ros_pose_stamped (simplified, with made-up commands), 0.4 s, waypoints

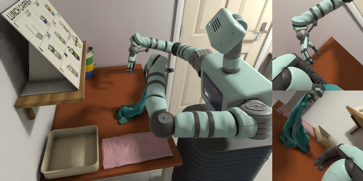R 438 -417 132, 9 20 -98, 44 87 22, 44, tips 12 11 104, 18 68 105, 3 68 105. L 377 -199 205, 3 -16 -99, -18 97 -16, 0, tips 10 -33 105, 16 -40 105, 3 -41 106. Base. Camera 551 629 753, -11 -80 -59, -99 13 1
right_pose: {position: {x: 0.4377, y: -0.4166, z: 0.1325}, orientation: {x: 0.233, y: 0.966, z: 0.108, w: 0.023}}
right_gripper: {position: 0.0441}
right_thumb: {thumb_x: 0.0123, thumb_y: 0.0110, thumb_z: 0.1044}
right_index: {index_x: 0.0178, index_y: 0.0676, index_z: 0.1049}
right_middle: {middle_x: 0.0034, middle_y: 0.0677, middle_z: 0.1054}
left_pose: {position: {x: 0.3769, y: -0.1992, z: 0.2049}, orientation: {x: -0.091, y: 0.993, z: -0.079, w: 0.010}}
left_gripper: {position: 0.0000}
left_thumb: {thumb_x: 0.0095, thumb_y: -0.0330, thumb_z: 0.1053}
left_index: {index_x: 0.0158, index_y: -0.0402, index_z: 0.1046}
left_middle: {middle_x: 0.0027, middle_y: -0.0406, middle_z: 0.1064}
base: {forward: 0.0000, left: 0.0000, turn_left: 0.000}

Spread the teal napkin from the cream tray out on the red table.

right_pose: {position: {x: 0.4693, y: -0.4066, z: 0.1145}, orientation: {x: 0.220, y: 0.974, z: 0.058, w: 0.014}}
right_thumb: {thumb_x: 0.0125, thumb_y: 0.0112, thumb_z: 0.1044}
right_index: {index_x: 0.0177, index_y: 0.0673, index_z: 0.1049}
right_middle: {middle_x: 0.0034, middle_y: 0.0669, middle_z: 0.1046}
left_pose: {position: {x: 0.3271, y: -0.1947, z: 0.1609}, orientation: {x: -0.113, y: 0.992, z: -0.051, w: 0.006}}
left_thumb: {thumb_x: 0.0135, thumb_y: -0.0477, thumb_z: 0.1000}
left_index: {index_x: 0.0163, index_y: -0.0313, index_z: 0.1006}
left_middle: {middle_x: 0.0038, middle_y: -0.0341, middle_z: 0.1029}
base: {forward: -0.0001, left: 0.0002, turn_left: 0.000}
